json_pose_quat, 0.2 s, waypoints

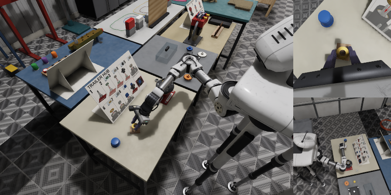R 604 314 53, 20 46 -86, 92 -39 1, 38. Base. Camera 192 643 944, 44 -47 -77, -73 -68 0
{"arm": {"position": [0.604, 0.314, 0.053], "rotation": [0.141, -0.805, -0.534, -0.219], "gripper": 0.038}, "base": [0.000, 0.000, 0.000]}

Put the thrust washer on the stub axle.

{"arm": {"position": [0.607, 0.293, 0.096], "rotation": [0.143, -0.799, -0.544, -0.213], "gripper": 0.025}}
